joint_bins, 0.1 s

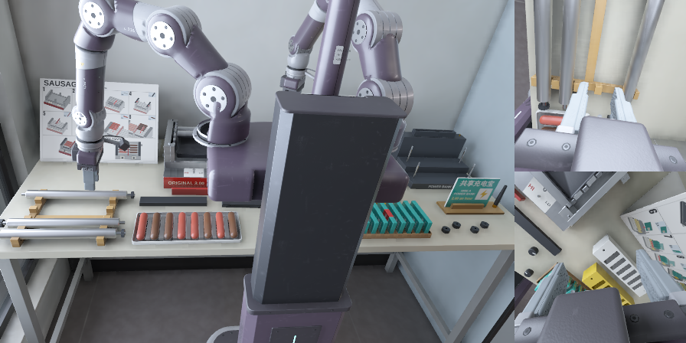R joints -15 34 17 91 0 37 -45, 475 -75 1100, 1 0 -100, 87 -50 1, 94. L joints 66 47 25 96 1 4 24, 224 548 952, 5 11 -99, 100 0 5, 33. Torso joints 889. Base. Camera -726 242 1610, 83 -16 -53, -12 -99 10

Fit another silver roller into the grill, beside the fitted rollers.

128 128 128 128 128 128 128 255 139 136 123 117 134 140 109 90 128 128 128 128
